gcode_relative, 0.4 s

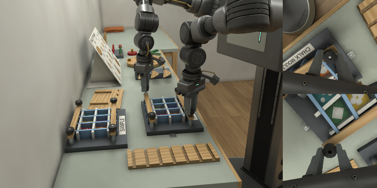R 511 -180 854, 0 0 -100, 70 71 0, 28. L 451 88 845, 0 0 -100, 94 35 0, 29. Base. Camera 982 857 1304, -37 -85 -39, -91 41 -4

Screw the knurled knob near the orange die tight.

T1 G91 G1 X0.2 Y0.1 Z-8.8 A0.0 B0.0 C0.0 S16.9
T2 G91 G1 X0.0 Y0.0 Z0.0 A0.0 B0.0 C0.0 S16.9
